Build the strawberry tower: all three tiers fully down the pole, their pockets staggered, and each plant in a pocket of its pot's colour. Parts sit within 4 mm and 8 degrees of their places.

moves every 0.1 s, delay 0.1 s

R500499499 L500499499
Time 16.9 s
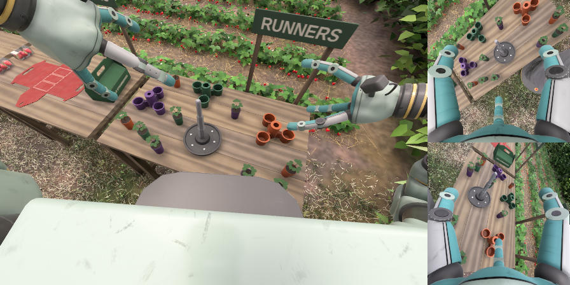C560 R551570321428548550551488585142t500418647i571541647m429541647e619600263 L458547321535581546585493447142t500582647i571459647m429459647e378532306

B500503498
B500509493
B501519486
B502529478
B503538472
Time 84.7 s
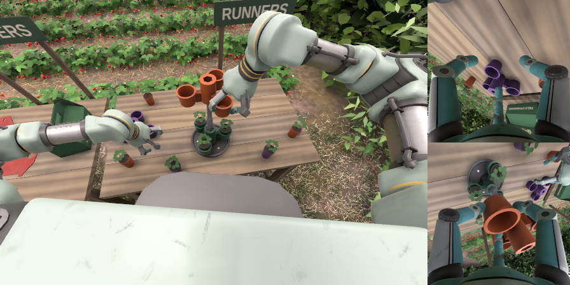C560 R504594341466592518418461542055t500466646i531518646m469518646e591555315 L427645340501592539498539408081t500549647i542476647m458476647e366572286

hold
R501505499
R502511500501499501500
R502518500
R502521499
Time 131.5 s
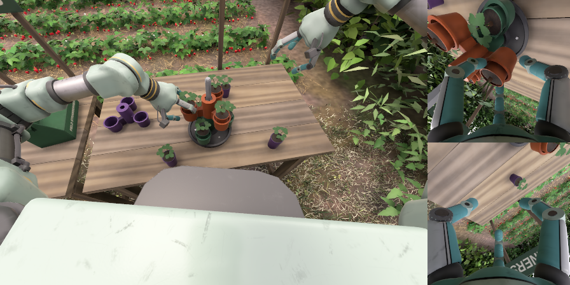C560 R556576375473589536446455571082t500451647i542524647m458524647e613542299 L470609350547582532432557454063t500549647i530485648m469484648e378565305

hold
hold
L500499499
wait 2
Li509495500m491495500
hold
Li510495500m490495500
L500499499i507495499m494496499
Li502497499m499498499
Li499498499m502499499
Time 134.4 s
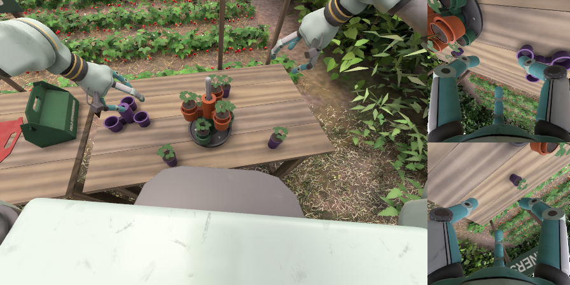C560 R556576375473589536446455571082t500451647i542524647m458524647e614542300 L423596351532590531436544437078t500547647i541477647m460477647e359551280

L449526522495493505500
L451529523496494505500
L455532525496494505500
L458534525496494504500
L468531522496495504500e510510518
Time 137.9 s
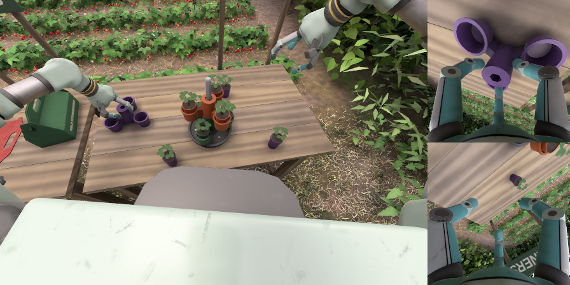C560 R556576375473589536446455571082t500451647i542524647m458524647e614542299 L395633371519595525442531425055t500535647i531482647m469482647e365563289

Lt500495500i493504500m508504500
Lt500494497i490506496m509505496
Lt500483492i477513488m522513489
Lt500473486i466519478m533519479
hold
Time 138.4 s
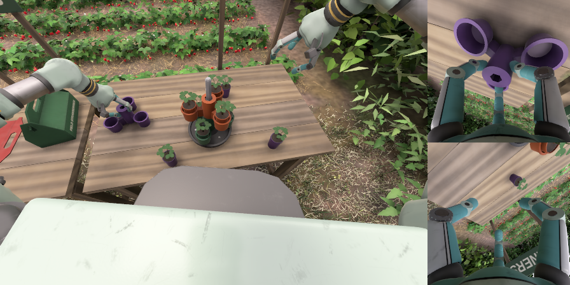C560 R556576375473589536446455571082t500451647i542524647m458524647e614542299 L395633371519595525442531425043t500529646i526485647m474485646e365563289

hold
Li468519480
Lt500476488
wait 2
L501487499
L501477499500499500500
L505467500500496500500
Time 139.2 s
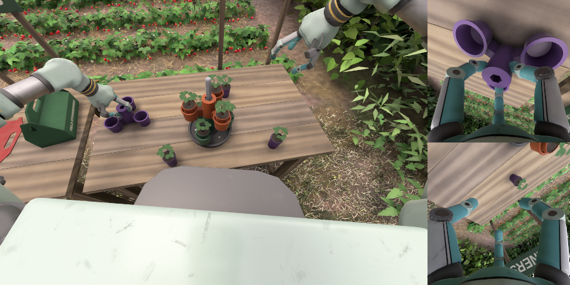C560 R556576375473589536446455571082t500451647i542524647m458524647e614542299 L396631371519595525442531425042t500528645i525485646m474486646e365562289

L510463499500493500500
L518457499500489500500m533516481
L525451499500486500500
L532447499500484500500
L535446498500484500500
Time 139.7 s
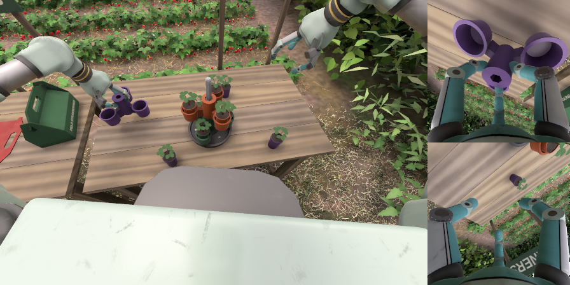C560 R556576375473589536446455571082t500451647i542524647m458524647e614542299 L401615371516595527452531418042t500528645i525485646m474486646e364556290

L537447498500485500500
L538448497500486500500
L540449496500487500500
L541450495500488500500
L542452495500490500500
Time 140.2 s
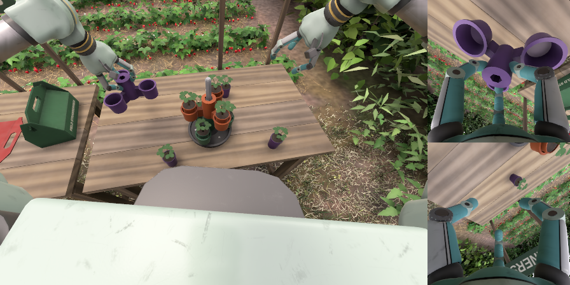C560 R556576375473589536446455571082t500451647i542524647m458524647e614542299 L419590370508595530473531409042t500528645i525485646m474486646e371544299

L543454494500491500500
L545455493500493500500
L546457492500494500500
L548459492500495500500
L549461491500496500500
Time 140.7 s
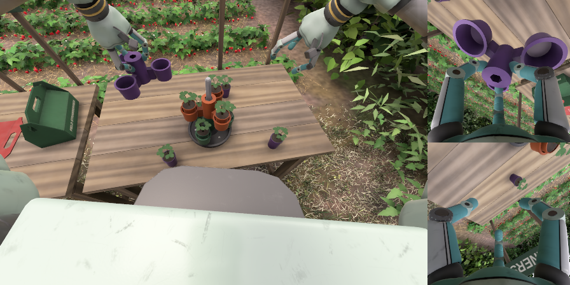C560 R556576375473589536446455571082t500451647i542524647m458524647e614542299 L438570368504595531485531406042t500528645i525485646m474486646e382529309

L551463490499497500500
L552466489
L554470487t500476489i468520480
L555473486500501499500
L556478485500502499500
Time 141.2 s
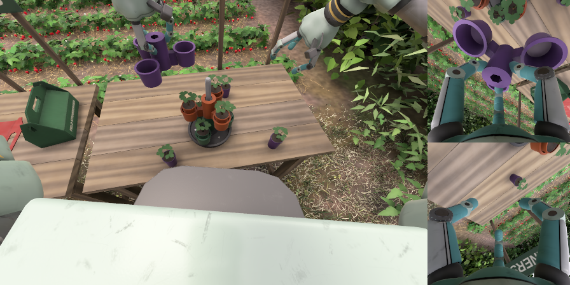C560 R556576375473589536446455571082t500451647i542524647m458524647e613542299 L462556363503595530488530405042t500528645i526485646m474485646e400513316

L557485484500503500500
L557495483501505500500
L554505484501506500500
L540515487500506499500
L525521491500505499500
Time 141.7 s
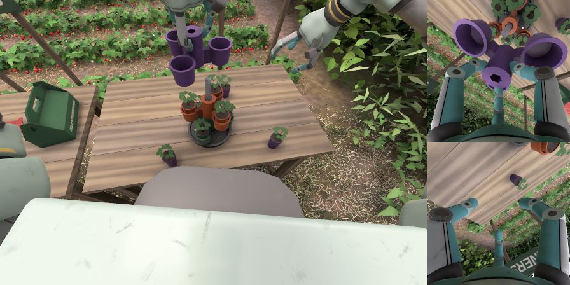C560 R556576375472589536446455571082t500451647i542524647m458524647e613542299 L487553357505595530482530406042t500528645i526486646m474485646e418506321

L510516495
L502507497
hold
L498498498500500500500
L499498498
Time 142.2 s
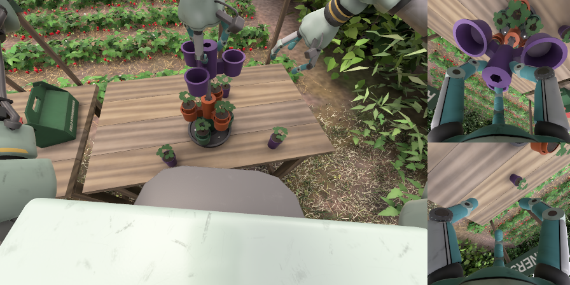C560 R556576375472589536446455571082t500451647i542524647m458524647e613542299 L492558355506595530479530407042t500528645i526486646m474485646e420509322

hold
L498502498499499500500e501508504
L497507498
L497511498499499500500
L498511498
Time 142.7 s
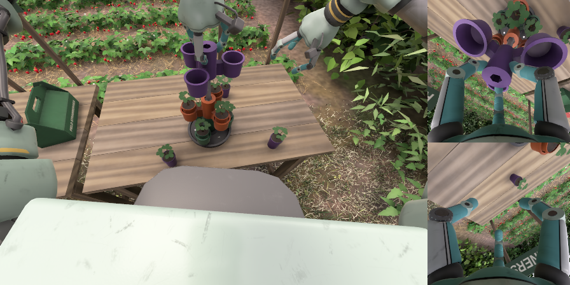C560 R556576375472589536446455571082t500451647i542524647m458524647e613542299 L491560355506596529480529407042t500528645i526486646m474485646e419510323

L499512498
L499514498
L499518498
L499523499
R499499500 L499527499
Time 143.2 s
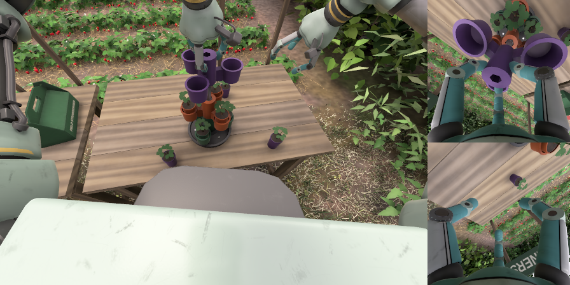C560 R556576375472589536446455571082t500451647i542524647m458524647e613542300 L491565355506595529480530407042t500528645i526485646m475485646e419514325

L498529500
L498529499
L498528499
L499528499
L499527499
